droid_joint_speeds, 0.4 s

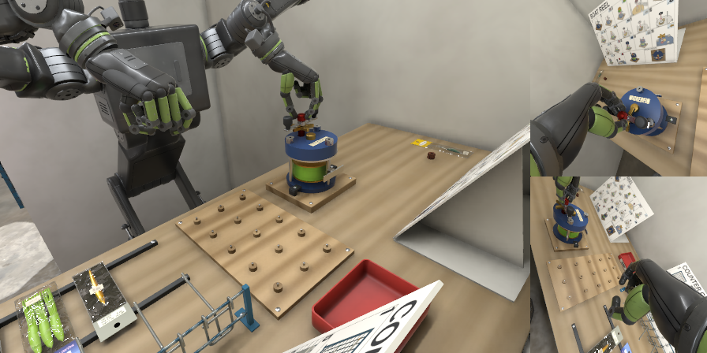R joints 123 56 -106 111 -78 59 -164, 465 -172 233, -1 0 -100, 77 64 0, 13, tips 18 27 106, 18 67 108, 6 43 74, -10 40 66, -22 39 60. L joints 125 30 -114 115 84 -95 124, 457 157 185, 1 1 -100, -69 -72 -1, 14, tips 15 -32 124, 24 -61 126, 7 -61 125, -10 -40 66, -22 -39 59. Torso joints 358. Base. Camera 920 -343 408, -67 55 -49, 66 75 -7

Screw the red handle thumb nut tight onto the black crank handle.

[0.00, 0.00, 0.00, 0.00, 0.00, 0.00, 0.00, 0.86, 0.000, 0.000, 0.000, 0.000, 0.000, 0.000, 0.000, 0.000, 0.000, 0.000, 0.000, 0.000, 0.000, 0.000, 0.000, 0.00, 0.57, 0.05, 0.33, -0.41, 0.74, -1.40, 1.00, 0.003, -0.032, -0.012, -0.002, 0.015, -0.006, -0.003, 0.013, -0.007, 0.000, 0.000, -0.006, 0.002, -0.002, -0.008, 0.000, 0.000, 0.000, 0.000]
